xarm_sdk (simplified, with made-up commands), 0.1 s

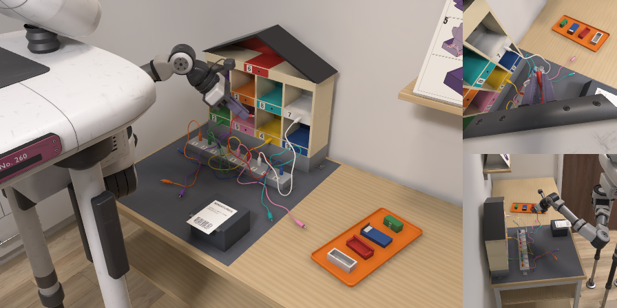R 689 -10 262, 45 -55 -71, -77 -63 0, 11. Base. Camera -218 -740 865, 64 55 -53, 64 -77 -2
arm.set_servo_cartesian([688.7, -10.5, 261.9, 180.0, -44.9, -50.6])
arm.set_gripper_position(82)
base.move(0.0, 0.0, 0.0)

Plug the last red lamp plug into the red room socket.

arm.set_servo_cartesian([706.6, 12.0, 276.8, 180.1, -45.1, -40.2])
arm.set_gripper_position(0)
base.move(0.1, 0.0, 0.0)
